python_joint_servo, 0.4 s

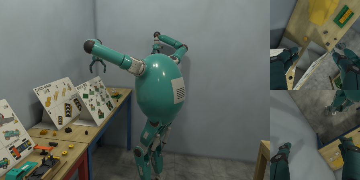R joints -53 108 98 107 -61 113 123, 294 -415 381, 0 1 -100, 0 100 1, 126, tips 0 -75 146, 12 74 147, -12 74 147. L joints 119 74 -88 103 -67 91 -67, 454 228 297, 1 1 -100, -50 -87 -1, 93, tips 0 57 145, 12 -53 146, -12 -53 146. Torso joints 466. Base. Camera -858 1268 568, 63 -74 -26, -76 -65 2
right.servo_j([-0.917, 1.889, 1.715, 1.872, -1.066, 1.978, 2.153])
right.gripper.move(0.126)
right.move_thumb(0.000, -0.075, 0.146)
right.move_index(0.012, 0.074, 0.147)
right.move_middle(-0.012, 0.074, 0.147)
left.servo_j([2.081, 1.294, -1.528, 1.797, -1.173, 1.587, -1.169])
left.gripper.move(0.093)
left.move_thumb(0.000, 0.057, 0.145)
left.move_index(0.012, -0.053, 0.146)
left.move_middle(-0.012, -0.053, 0.146)
torso.move(0.466)
base.move(0.000, 0.000, 0.000)

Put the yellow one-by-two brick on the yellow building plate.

right.servo_j([-0.910, 1.885, 1.722, 1.872, -1.064, 1.985, 2.155])
left.servo_j([2.084, 1.495, -1.613, 1.793, -1.190, 1.591, -0.956])
left.gripper.move(0.065)
left.move_thumb(0.000, 0.045, 0.146)
left.move_index(0.012, -0.034, 0.147)
left.move_middle(-0.012, -0.034, 0.147)
torso.move(0.465)
